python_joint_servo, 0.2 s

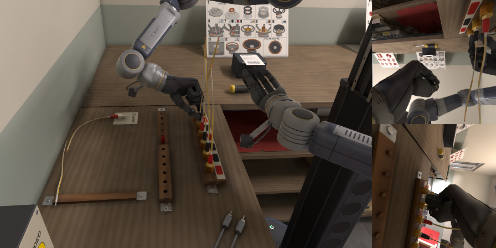R joints 29 82 -121 73 -46 102 -22, 313 -134 66, -52 59 -62, -75 -66 0, 0, tips 13 37 124, 16 59 126, 7 45 63, -10 43 56, -22 41 51. L joints -47 -33 3 124 88 -46 130, 197 -105 196, 34 -82 46, 48 57 66, 0, tips 15 -41 123, 22 -51 126, 4 -50 125, -12 -51 122, -27 -53 109. Torso joints 628. Base. Camera 466 542 493, -14 -82 -56, -99 15 3
right.servo_j([0.509, 1.426, -2.105, 1.267, -0.802, 1.781, -0.390])
right.gripper.move(0.000)
right.move_thumb(0.013, 0.037, 0.124)
right.move_index(0.016, 0.059, 0.126)
right.move_middle(0.007, 0.045, 0.063)
right.move_ring(-0.010, 0.043, 0.056)
right.move_little(-0.022, 0.041, 0.051)
left.servo_j([-0.822, -0.574, 0.046, 2.172, 1.528, -0.811, 2.264])
left.gripper.move(0.000)
left.move_thumb(0.015, -0.041, 0.123)
left.move_index(0.022, -0.051, 0.126)
left.move_middle(0.004, -0.050, 0.125)
left.move_ring(-0.012, -0.051, 0.122)
left.move_little(-0.027, -0.053, 0.109)
torso.move(0.628)
base.move(0.000, 0.000, 0.000)

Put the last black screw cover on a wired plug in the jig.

right.servo_j([0.804, 1.410, -2.105, 1.433, -0.704, 1.541, -0.187])
right.move_thumb(0.016, 0.046, 0.121)
right.move_index(0.017, 0.050, 0.123)
right.move_little(-0.022, 0.042, 0.052)
left.servo_j([-0.822, -0.575, 0.046, 2.173, 1.528, -0.810, 2.265])
left.move_thumb(0.015, -0.044, 0.123)
left.move_index(0.021, -0.048, 0.125)
left.move_middle(0.005, -0.049, 0.124)
